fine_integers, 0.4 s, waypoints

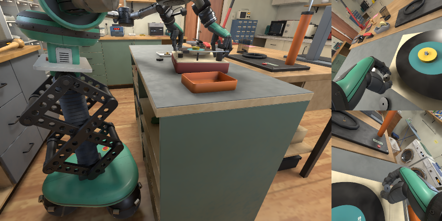R 620 -270 930, -1 0 -100, 70 -71 -1, 17, tips 17 30 124, 24 59 125, 6 65 126, -10 40 63, -21 39 58. L 538 -26 935, -1 1 -100, -92 -40 0, 16, tips 14 -30 124, 23 -59 125, 5 -63 125, -10 -43 55, -22 -42 50. Base. Camera 18 -861 1057, 42 78 -47, 88 -47 1
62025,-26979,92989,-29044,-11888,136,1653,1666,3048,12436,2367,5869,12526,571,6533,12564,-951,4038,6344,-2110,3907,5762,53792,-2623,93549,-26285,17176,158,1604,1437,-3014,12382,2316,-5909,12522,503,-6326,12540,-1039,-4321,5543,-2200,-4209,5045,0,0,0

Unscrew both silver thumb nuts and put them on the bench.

61612,-27253,93025,-21652,-22567,28,153,1660,5736,11396,2161,4685,12082,562,5038,11942,-998,4037,5921,-2057,3970,5487,53717,-2602,93547,-26277,17161,158,177,1702,-5431,11482,2144,-4634,12048,510,-4865,11919,-1062,-4354,5525,-2158,-4205,5039,-4,0,6
